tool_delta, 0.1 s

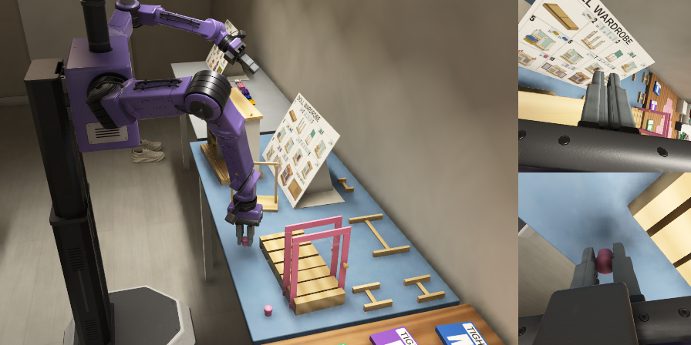R -36 913 1220, 0 100 0, 97 0 -25, 20. L -16 577 1828, 73 60 -32, 27 -69 -67, 4. Base. Camera 962, 0 49 87, 100 -1 0

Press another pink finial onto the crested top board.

R544491442500500498481 L500499500500500500503 B500500500
